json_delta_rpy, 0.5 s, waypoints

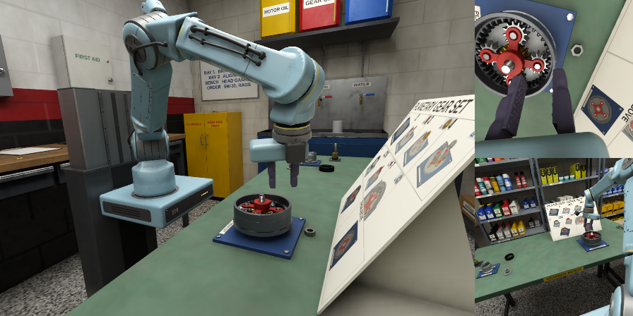R 597 -170 116, -6 23 -97, 91 40 4, 31. Camera 698 -627 256, -42 88 -20, 90 42 -3

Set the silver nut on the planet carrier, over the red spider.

{"arm": {"position": {"x": 24.5, "y": 12.4, "z": -6.3}, "rotation": {"roll": -2.3, "pitch": 0.1, "yaw": 42.9}}}
